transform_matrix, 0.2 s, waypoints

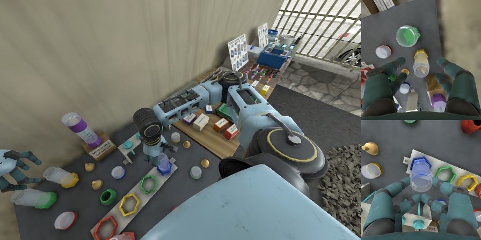R 346 -114 140, 1 0 -100, -51 86 0, 34, tips 19 -24 131, 19 26 131, -19 6 126, -19 -5 125. L 561 283 172, 0 0 -100, 100 -9 0, 60, tips 19 38 131, 19 -38 131, -19 -38 131, -19 38 131. Base. Camera 115 -49 628, 51 -41 -76, -63 -78 0
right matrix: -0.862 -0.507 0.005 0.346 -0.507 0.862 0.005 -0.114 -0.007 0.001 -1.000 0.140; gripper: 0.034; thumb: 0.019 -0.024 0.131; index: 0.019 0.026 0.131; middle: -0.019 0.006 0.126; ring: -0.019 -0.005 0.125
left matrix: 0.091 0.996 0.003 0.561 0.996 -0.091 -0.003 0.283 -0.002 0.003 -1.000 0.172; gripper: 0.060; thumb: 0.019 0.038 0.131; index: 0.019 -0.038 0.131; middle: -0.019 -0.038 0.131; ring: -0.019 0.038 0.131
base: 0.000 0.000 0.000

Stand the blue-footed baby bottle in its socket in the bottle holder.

right matrix: -0.857 -0.515 0.001 0.345 -0.515 0.857 -0.002 -0.114 0.000 -0.002 -1.000 0.138; gripper: 0.020; thumb: 0.019 -0.005 0.125; index: 0.019 -0.004 0.119; middle: -0.019 -0.001 0.121; ring: -0.019 0.002 0.121
left matrix: 0.006 1.000 -0.005 0.560 1.000 -0.006 0.002 0.283 0.002 -0.005 -1.000 0.171; thumb: 0.019 0.039 0.131; index: 0.019 -0.039 0.131; middle: -0.019 -0.039 0.131; ring: -0.019 0.039 0.131
